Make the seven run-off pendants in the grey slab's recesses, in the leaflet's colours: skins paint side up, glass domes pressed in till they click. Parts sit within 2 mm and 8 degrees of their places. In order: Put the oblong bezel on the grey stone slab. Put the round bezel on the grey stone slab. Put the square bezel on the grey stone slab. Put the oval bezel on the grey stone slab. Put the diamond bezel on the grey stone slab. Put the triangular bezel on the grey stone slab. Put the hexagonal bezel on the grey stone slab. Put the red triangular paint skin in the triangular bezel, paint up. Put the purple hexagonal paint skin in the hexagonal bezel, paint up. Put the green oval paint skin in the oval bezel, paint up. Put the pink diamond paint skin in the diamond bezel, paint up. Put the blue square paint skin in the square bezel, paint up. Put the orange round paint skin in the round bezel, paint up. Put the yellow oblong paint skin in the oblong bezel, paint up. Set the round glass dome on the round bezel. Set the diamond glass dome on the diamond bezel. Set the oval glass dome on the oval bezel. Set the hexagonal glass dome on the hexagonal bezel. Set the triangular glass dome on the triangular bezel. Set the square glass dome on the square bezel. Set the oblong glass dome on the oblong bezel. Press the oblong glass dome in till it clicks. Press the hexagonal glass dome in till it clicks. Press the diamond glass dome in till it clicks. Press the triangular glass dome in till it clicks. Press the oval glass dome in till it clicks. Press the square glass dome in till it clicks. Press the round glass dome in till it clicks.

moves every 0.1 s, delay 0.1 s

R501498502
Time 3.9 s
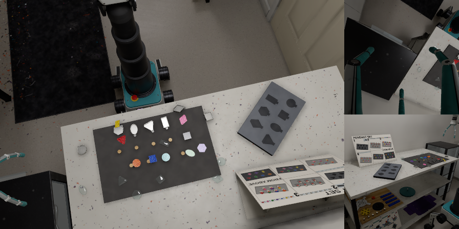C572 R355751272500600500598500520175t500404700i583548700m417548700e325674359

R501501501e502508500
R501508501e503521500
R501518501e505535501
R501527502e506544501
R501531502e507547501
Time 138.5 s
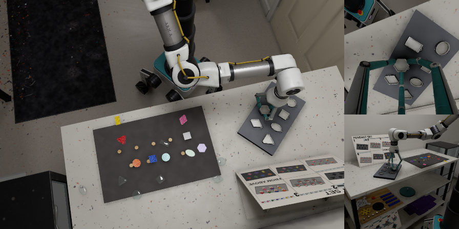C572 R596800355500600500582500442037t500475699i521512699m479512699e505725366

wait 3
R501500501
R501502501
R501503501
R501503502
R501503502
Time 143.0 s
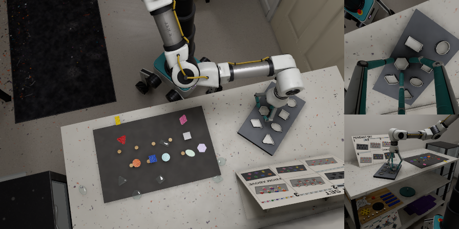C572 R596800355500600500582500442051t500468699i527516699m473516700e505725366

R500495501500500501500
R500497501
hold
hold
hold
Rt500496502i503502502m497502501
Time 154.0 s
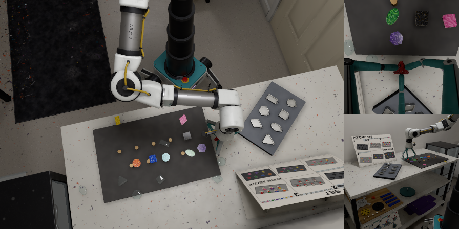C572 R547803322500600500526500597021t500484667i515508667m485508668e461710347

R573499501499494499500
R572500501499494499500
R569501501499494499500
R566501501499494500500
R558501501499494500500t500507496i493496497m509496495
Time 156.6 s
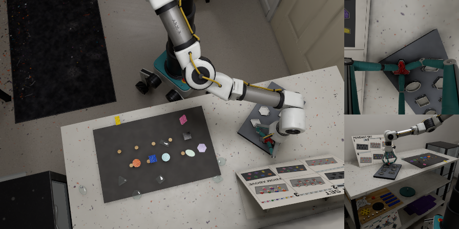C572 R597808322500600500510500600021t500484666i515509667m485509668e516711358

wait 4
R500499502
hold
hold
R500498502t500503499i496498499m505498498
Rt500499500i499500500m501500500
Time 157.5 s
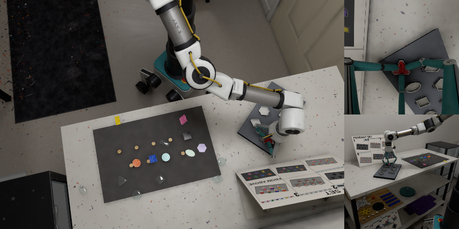C572 R597808322500600500509500600021t500484666i515509667m485509668e516711358

Ri501500500m499500500
Rt500498500i502501500m498501500
Rt500497500i503502500m497502500
Rt500495501i504503500m495503500
Rt500495501
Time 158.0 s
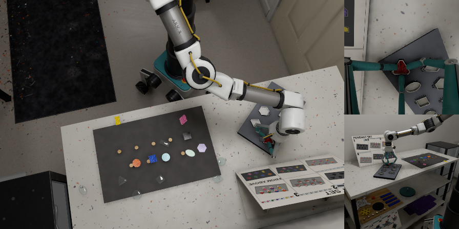C572 R597808322500600500509500600027t500481666i517510668m483510668e516711358

Ri502501500m498501500
hold
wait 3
R493492500t500495501i505503500m496502500
R483486499
R466484497500499500500t500496500
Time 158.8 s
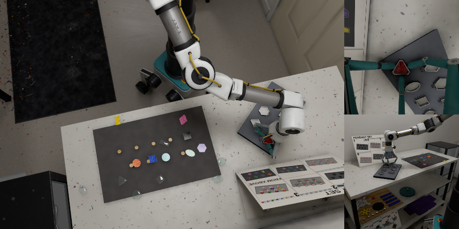C572 R597807322500600500509500600039t500474668i522513668m478513668e515711358

R450487496500498500500
R438490494500497500500
R431492494
R428494493501497500500
R427495493501497500500
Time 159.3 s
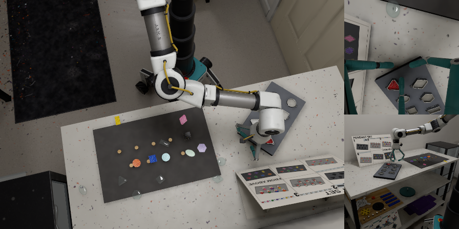C572 R575803319500600500507500600044t500472668i525514668m476514668e492712350

R426498493501497500500
R426500494500497501500
R428501494500497501500e437480494
R431503494500497501500
R439504495501497500500
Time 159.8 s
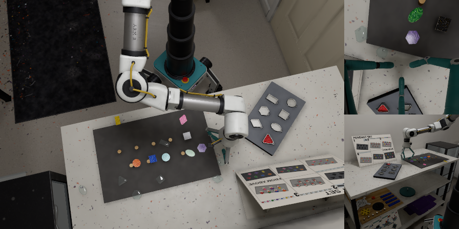C572 R545803316500600500502500600044t500472668i525514668m476514668e463708345

R449505496
R463505497500498500500
R475506499
R486504500
R493502501
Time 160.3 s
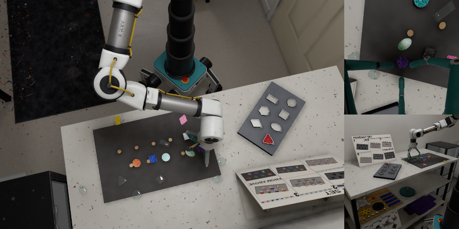C572 R528806314500600500499500600044t500472668i525514668m476514668e447701345

hold
hold
hold
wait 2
R500506501
R500513501
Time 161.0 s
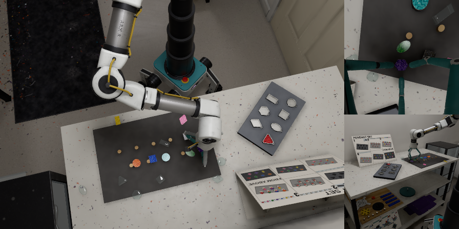C572 R526806314500600500499500600044t500472668i525514668m476514668e446701345

R500517501
R500516501
R500513501
R500509502
hold
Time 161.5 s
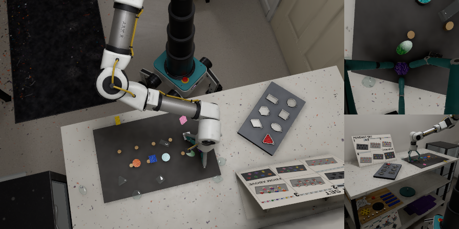C572 R527813313500600500499500600044t500472668i525514668m476514668e448704346

hold
hold
Rt500505501i496497500m505497500
Rt500510501i491494500m510495500
Rt500504500i497498499m502499499
Rt500503499i496498498m504498498
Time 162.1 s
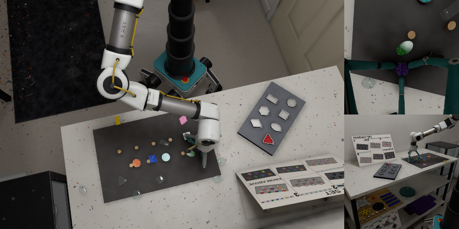C572 R527813313500600500499500600033t500477667i521512668m481511668e449705347

Rt500502498i495498497m504497497
Rt500505498i494497498m507496498
Ri493496498m507496498
Rt500505498i492496497m508496497
Rt500506498
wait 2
R500493502
R502485503
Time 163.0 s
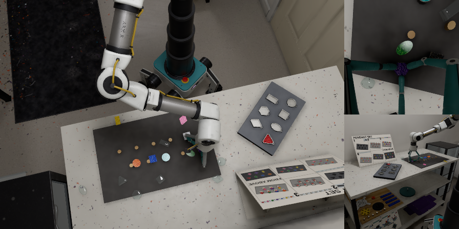C572 R527813313500600500499500600029t500480666i519510667m482510667e449705347

R512478508
R524475515500501500500
R539479524
R550484530500502500500
R556489535
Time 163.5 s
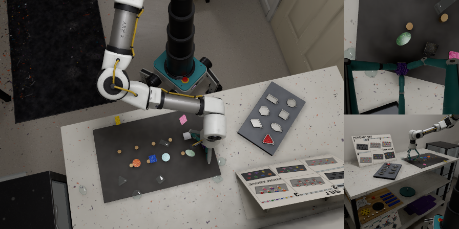C572 R533807317500600500500500600029t500480666i519511667m482510667e451704346

R558491536500502500500
R559492536500502500500
R559494536500502500500
R560496536500502500500
R560497537500502500500
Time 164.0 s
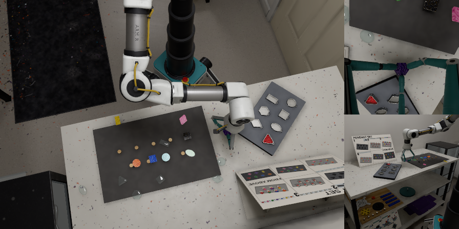C572 R556803331500600500503500600029t500480666i519511667m482510667e468712348

R560498537500502500500
R559499537500502500500
R556501536499502500500
R553501533499502500500
R546502529
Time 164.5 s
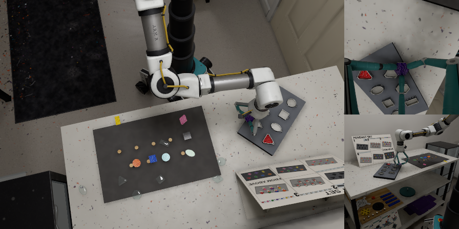C572 R580803346500600501506499600029t500480666i519511667m482510667e490718354

R538503524
R528504518500501499500
R519504513
R511503508
Ri491496496m508495496
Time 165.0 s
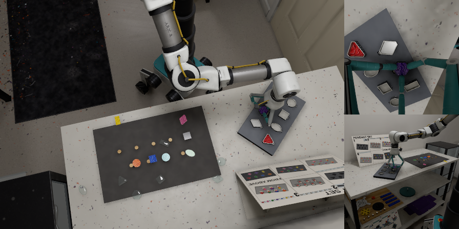C572 R595805355500600500507500600029t500480666i519511667m482510667e504720360

hold
hold
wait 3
R500501500499501500500
R500504500
R500505500
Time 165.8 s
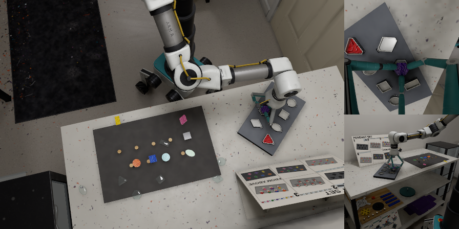C572 R596806355500600500508500600029t500480666i519511667m482510667e506720361

R500505501
hold
hold
hold
hold
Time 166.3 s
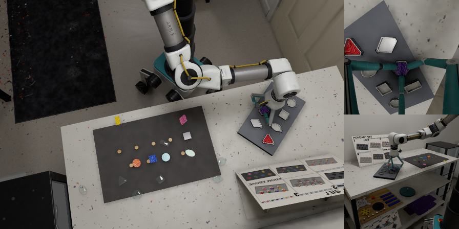C572 R596808355500600500508500600029t500480666i519511667m482510667e506721362

Rt500503499i495498498m504497498
Rt500501500i499500500m501500500
Rt500499500i501501500m499501500
Rt500498500i502501500m498501500
Rt500497500i503501500m497501500
Rt500495500i504502500m496502500
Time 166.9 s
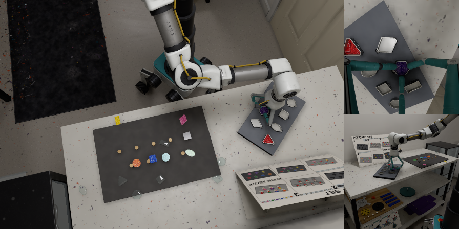C572 R596808355500600500508500600032t500479667i520512667m481511667e506721362

hold
Rt500497501m498502500
Rm499501500
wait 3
R493492498500501500500
R485487493500502500500
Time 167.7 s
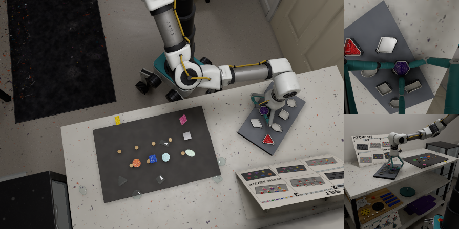C572 R596808355500600500508500600041t500473668i524513667m477514667e506721362

R471485485500504500500
R458488478500505500500
R446491471500506501500
R440493468500507501500
R437494466501507500500
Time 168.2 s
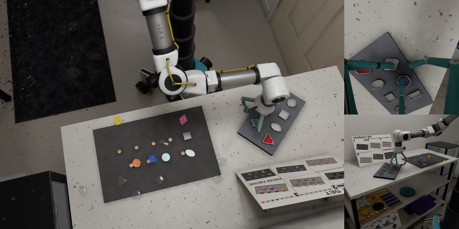C572 R582804347500600499515501599041t500473668i524513667m477514667e493720356

R436496466501507500500
R435497466500507500500
R435497466500508501500
R436498465500508501500
R435499465500508501500
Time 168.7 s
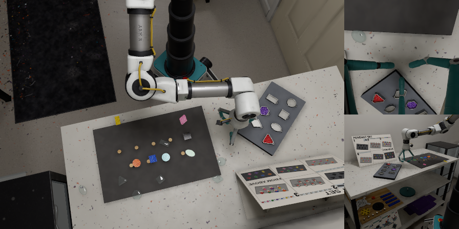C572 R556803332500600500525500597041t500473668i524513667m477514667e469715350

R436500466500507500500
R436501466500507500500
R437502467500507500500
R440503468500507500500
R447503472500506500500
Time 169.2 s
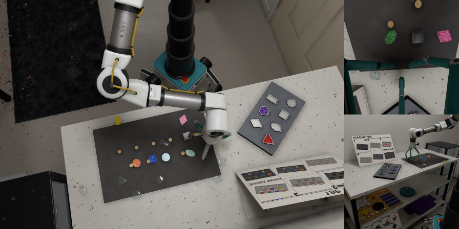C572 R530804318500600500535500594041t500473668i524513667m477514667e449706347

R456504477500505500500
R468505483499504500500
R477505489
R487503494
R494501498500501500500
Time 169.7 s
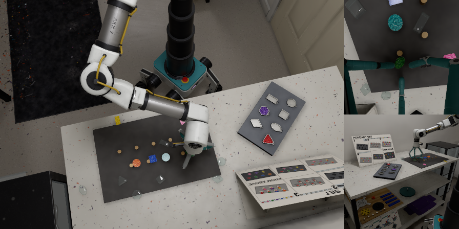C572 R515806309500600500540500591041t500473668i524513667m477514667e438699347

hold
R500499501
hold
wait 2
R501506502
R501513501499501501500
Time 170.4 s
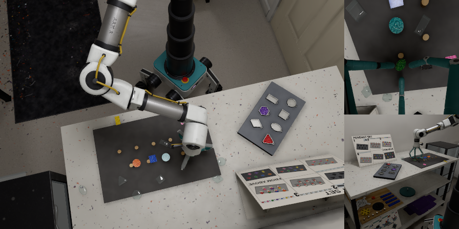C572 R514806308500600500541500591041t500473668i524513667m477514667e438699348

R501517502
R500515501
R500512502
R500509502
hold
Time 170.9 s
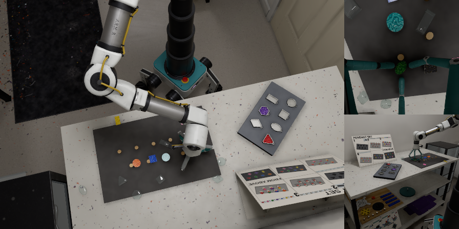C572 R514812308499600500542501591041t500473668i524513667m477514667e440702349

R500502501
Rt500499500
hold
Rt500498501
hold
Rt500504501i495498500m504497500
Rt500510501i490495501m509494501
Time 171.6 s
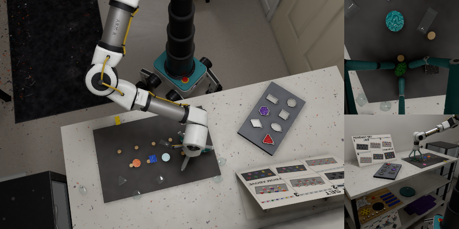C572 R514814308499600499542501591041t500474667i524513667m477513667e441703349

R500501502t500511500i490494500m510494500
Rt500501500i498498499m503499499
Rt500502498i495497497m505498497
Rt500505497i492496495m507496495
Ri493496496
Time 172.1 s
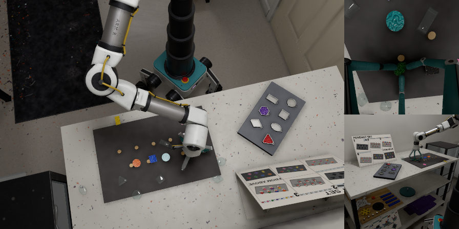C572 R514814308499600499542501591026t500481666i517510667m484510667e441703349

Rm505495497
Ri496494497
Rm504494498
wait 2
R500492503
R503484503
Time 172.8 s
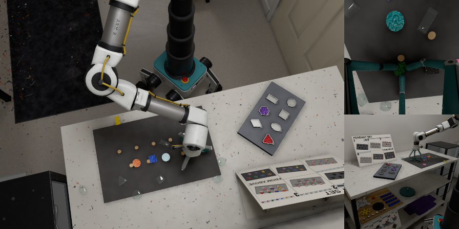C572 R514814308499600499542501591025t500481666i515511667m485510667e441703349

R515478506501501499500
R531476510500502499500t500507496i497495498m503495497
R547480516500502500500
R560485519500503500500
R566490521500503500500
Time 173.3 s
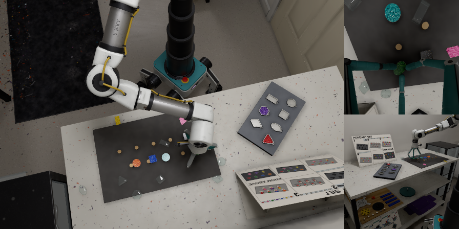C572 R522807311500600500543500590024t500480667i515509666m485509666e443703348

R568492522500504500500m502495498
R569493522
R569494522500503500500
R569495522500503500500i498495499m502495499
R569496522500504500500
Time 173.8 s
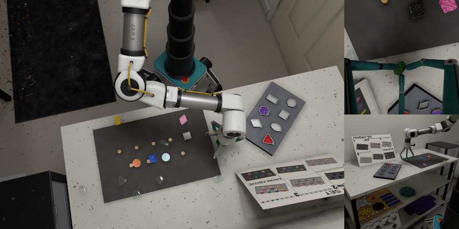C572 R549804319500600500547500588025t500480667i515509666m485509666e464713349

R569496522499504500500
R569497522499504500500
R569498522499503500500
R569499522499503500500
R566501521499503500500t500508495i499494498m501495498
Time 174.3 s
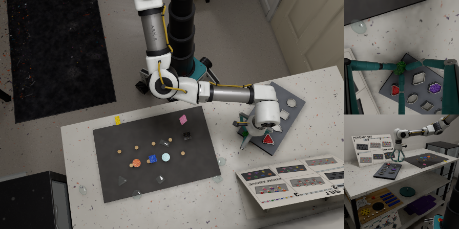C572 R577803328500600500552500585025t500480667i515509667m485509667e491717353

R563501521499503499500
R555502518499503499500
R546502515
R533504511
R523504508500501500500
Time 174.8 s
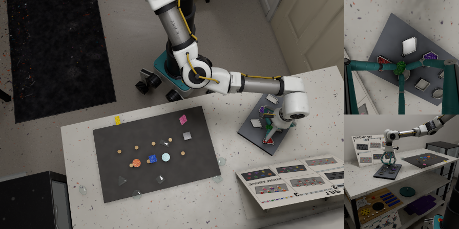C572 R602805335499600500555500583025t500479666i515509667m485509666e516716362

R513503505
hold
hold
hold
hold
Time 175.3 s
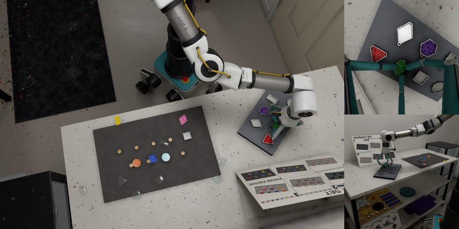C572 R608806337499600500556500583025t500479666i515509667m485509666e523714366

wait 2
R500500503
R501502503500501499500
hold
R501502503
R500502502
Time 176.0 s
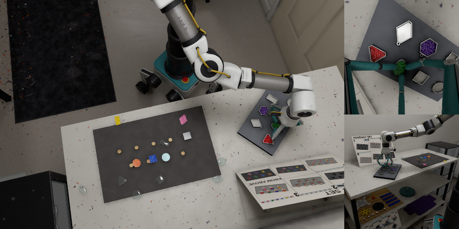C572 R609807337500600500557500582025t500479666i515509667m485509666e523714366

R500502502
hold
R500500502
hold
hold
Rt500504498i499497500m501498500
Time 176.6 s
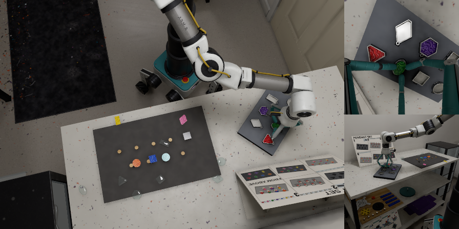C572 R609808338500600500557500582025t500479666i515509667m485509667e523714367

Rt500499500i499500500m501500500
Ri501500500m499500500
Rt500498500i502501499m498501499
Rt500497500i504502500m496502500
Rt500497501i505503501m494503501
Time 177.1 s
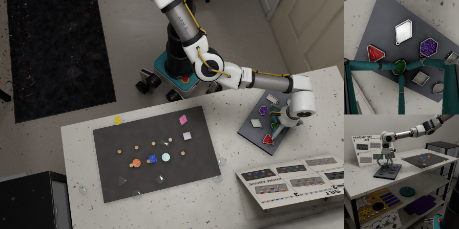C572 R609808338500600500557500582028t500478666i517510667m484509666e523714367

Rm496503501
hold
Ri501501500m499501500
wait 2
R493492502499501500500t500496500i503502500m497502500
R484487502500503501500
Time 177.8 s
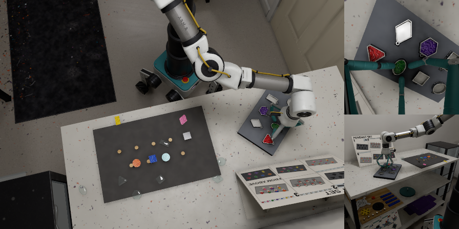C572 R609808338500600500557500582037t500475667i521513668m478513667e523714367

R468486504500506501500m498501500e460509481
R454488505500509500500i501500500
R441491507500511500500
R434493508500513500500
R431494508500514500500
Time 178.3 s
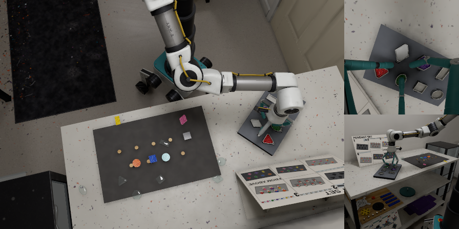C572 R593804339500600500565500576044t500471667i524514668m476514667e507719360

R429495508501514500500
R429496508501514501500
R429497508501514501500
R429498508500514501500
R429498508500514501500
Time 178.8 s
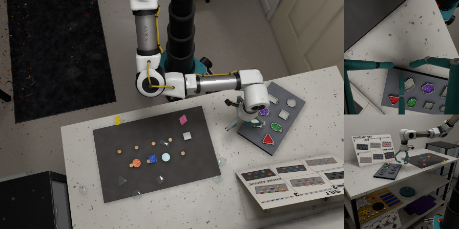C572 R564803341500600500579500561044t500471667i524514668m476514667e477723357

R429499508500514501500
R429500508500513501500
R429501509501513500500
R430501508501513500500
R432502508500513500500
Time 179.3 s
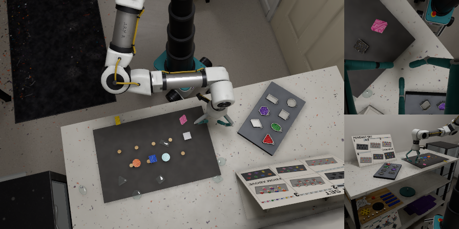C572 R535803344500600500589500545044t500471667i524514668m476514667e448718357

R436503508500513501500
R444504507500511501500
R454504506500509500500
R466505505500507500500
R476505504
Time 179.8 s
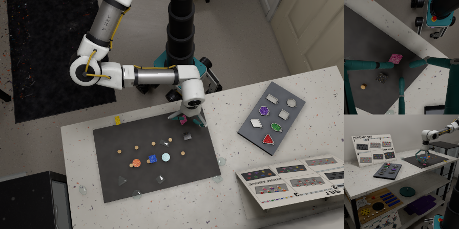C572 R511805346500600500595500530044t500471667i524514668m476514667e426706359

hold
R494501502500501500500
hold
hold
hold
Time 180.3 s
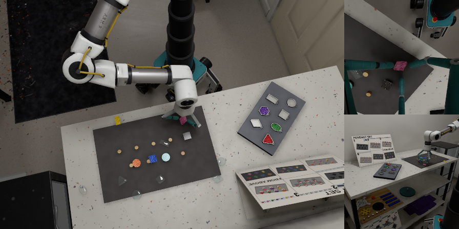C572 R507806347500600500596500527044t500471667i524514668m476514667e422702359

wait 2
R500506501
R500513501500499501500
R500518501
R500517501
R500513502
